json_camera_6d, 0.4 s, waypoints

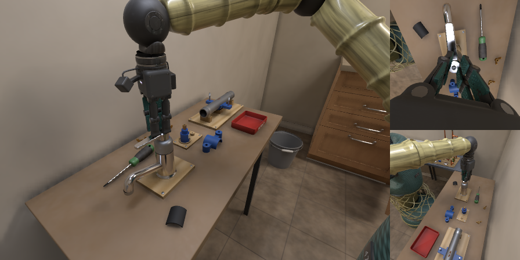R -94 -12 483, -1 85 53, -50 -46 73, 19. Camera 1199, 0 -86 -52
{"arm": {"position": [-0.094, -0.012, 0.483], "rotation": [-0.863, 0.259, -0.434, -0.505, -0.458, 0.732], "gripper": 0.019}}

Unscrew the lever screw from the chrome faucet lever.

{"arm": {"position": [-0.096, -0.016, 0.491], "rotation": [-0.926, -0.207, 0.317, 0.379, -0.482, 0.790], "gripper": 0.019}}
